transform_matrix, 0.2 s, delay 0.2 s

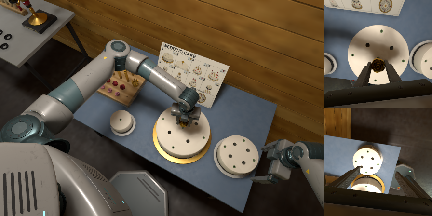R 593 -347 296, -4 14 -99, -97 -26 0, 128. L 553 24 193, 0 0 -100, 51 -86 0, 47. Base. Camera 231 -172 1116, 30 33 -90, 69 -72 -3
right matrix: 0.256 -0.966 -0.035 0.593 -0.956 -0.259 0.136 -0.347 -0.141 -0.001 -0.990 0.296; gripper: 0.128
left matrix: 0.858 0.514 -0.001 0.553 0.514 -0.858 0.003 0.024 0.001 -0.003 -1.000 0.193; gripper: 0.047
base: 0.000 0.000 0.000

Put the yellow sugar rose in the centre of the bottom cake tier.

right matrix: 0.257 -0.966 -0.035 0.592 -0.956 -0.259 0.135 -0.345 -0.139 -0.001 -0.990 0.296
left matrix: 0.864 0.503 0.001 0.553 0.503 -0.864 -0.001 0.022 0.001 0.002 -1.000 0.185; gripper: 0.042
